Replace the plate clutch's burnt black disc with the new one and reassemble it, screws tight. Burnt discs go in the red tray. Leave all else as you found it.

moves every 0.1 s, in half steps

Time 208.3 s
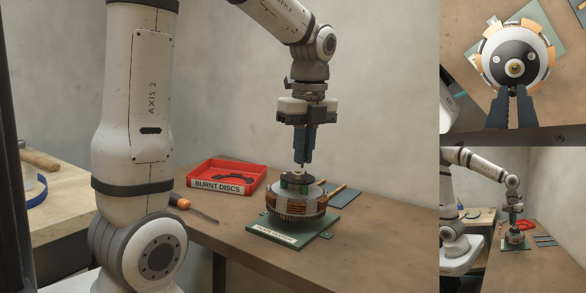C516 R544559433499600500594501533009e479469376

R507522496
R502510499
R500500500
hold
hold
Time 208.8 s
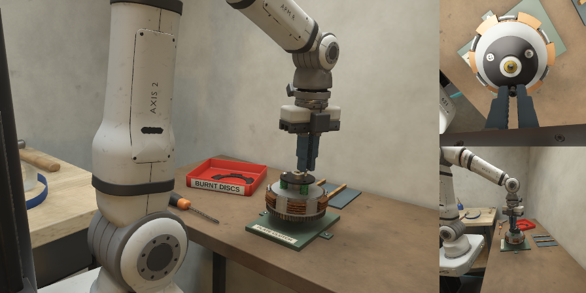C516 R546562432500600500594500533009e480469377

R500508500
R500516500
R500520500
R500516500
R500514500
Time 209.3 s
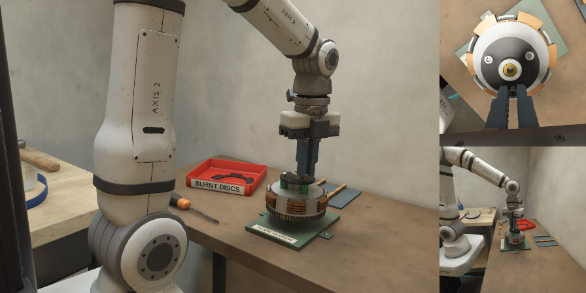C516 R546566432500600500594500533009e481470378

R500512500
hold
hold
hold
R500500500500500500511
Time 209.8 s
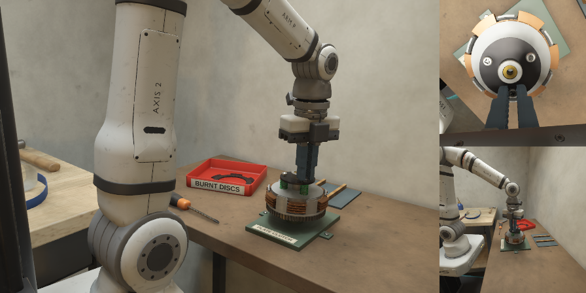C516 R546567432500600500594500533009e482470378

hold
hold
hold
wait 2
R500482500
R496466505500498500534
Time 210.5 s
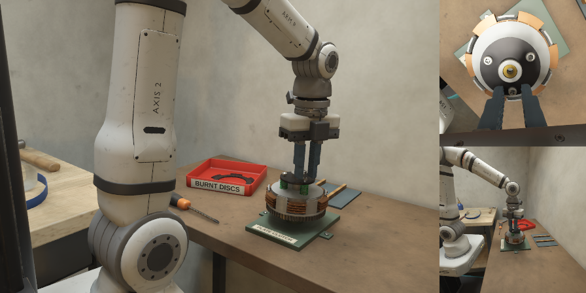C516 R546565432500600500594500533020e481470378

R479454520502494499500
R459458538500490500500
R440474557500486500500
R425496567500482500500
R416512572501480502500
